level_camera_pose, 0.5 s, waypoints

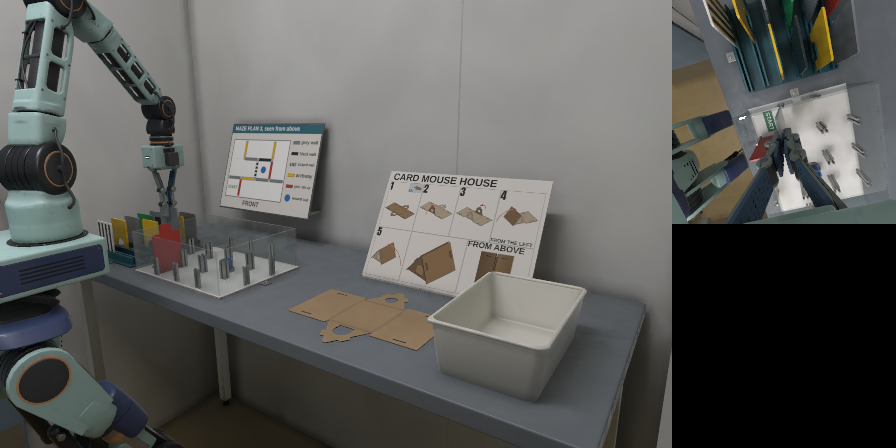R -483 259 1328, -1 100 0, 61 1 80, 3. Base. Camera 427, -1 23 97, 100 2 0
R379565582499600500561501580003 B500500500

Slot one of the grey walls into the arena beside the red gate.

R379576582499600500561500579000 B500499500
